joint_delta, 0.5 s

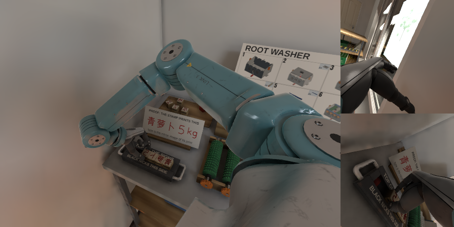R joints 98 30 -123 96 83 -102 133, 410 -286 52, -43 -12 -89, 26 -97 0, 19, tips 16 23 125, 16 69 126, 7 45 62. L joints -29 5 -20 130 97 68 -32, 345 297 83, 92 16 -35, 12 -98 -16, 96, tips 15 12 123, 21 -106 124, 4 -106 125. Torso joints 343. Base. Head -50 41. Camera 110 -65 548, 48 -59 -65, -77 -64 0

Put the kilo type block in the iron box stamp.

R633599489600458486386511t499493500i499508500m500498511 L500500499500499500500500 B500500500 E501500
